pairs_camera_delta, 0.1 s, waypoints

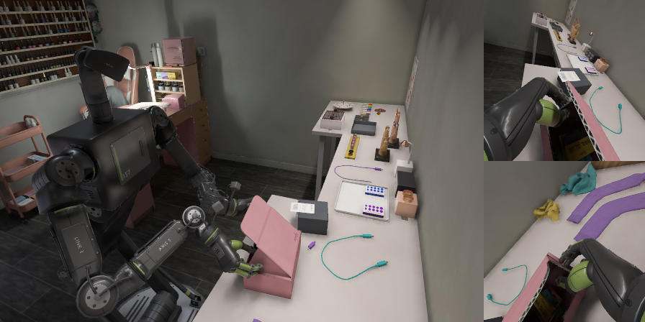R 43 290 860, 84 29 46, 14 70 -70, 25, tips 15 27 124, 24 67 125, 6 67 125, -10 40 66, -22 39 59. L 100 205 1023, 79 62 -4, -36 40 -84, 0, tips 12 -41 123, 23 -53 125, 6 -54 123, -10 -43 56, -22 -42 51. Base. Camera 774, -5 -89 -46

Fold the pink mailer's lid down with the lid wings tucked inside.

R: position x=-5 y=-3 z=+0 grip=+1 thumb thumb_x=+0 thumb_y=+0 thumb_z=+0 index index_x=+0 index_y=+0 index_z=+0 middle middle_x=+0 middle_y=+0 middle_z=+0 ring ring_x=+0 ring_y=+0 ring_z=+0 little little_x=+0 little_y=+0 little_z=+0 | L: position x=+1 y=+3 z=+1 rotation rx=+0.2 ry=+0.2 rz=+0.8 thumb thumb_x=+5 thumb_y=-23 thumb_z=-11 index index_x=-3 index_y=+16 index_z=-7 middle middle_x=-1 middle_y=+9 middle_z=-5 ring ring_x=+0 ring_y=+0 ring_z=+0 little little_x=+0 little_y=+0 little_z=+0 | base forward=+0 left=-1 turn_left=+0.0
